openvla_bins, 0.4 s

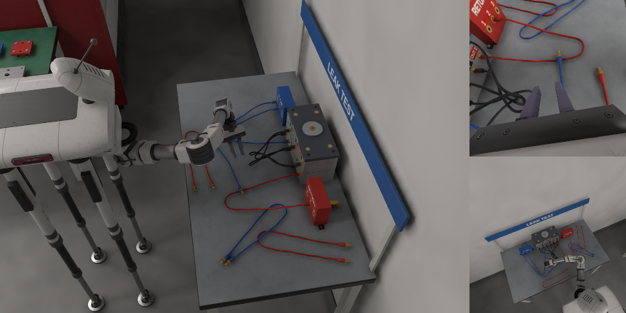R 17 -11 1985, 30 94 19, -90 34 -26, 29. Base. Camera 1621, -2 -64 -76

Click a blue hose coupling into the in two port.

119 174 122 130 145 150 67 128 128 128
